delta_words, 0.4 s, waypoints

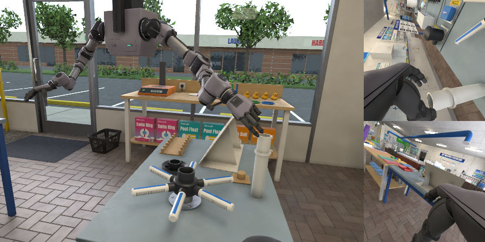R -934 284 1477, -18 93 -33, -94 -26 -23, 96, tips 15 -12 123, 26 105 124, 5 106 125, -16 106 122, -40 102 103. L 272 224 807, 71 71 4, -6 0 100, 63, tips 15 -8 124, 24 -85 125, 5 -86 125, -11 -40 66, -27 -38 59. Base. Camera 497, 1 25 97, 100 -4 0

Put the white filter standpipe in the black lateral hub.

R right 0 L right 33 down 33 away 1 tipaway 0t500499500i500501500m500501500r500500500l500500499 B500500500
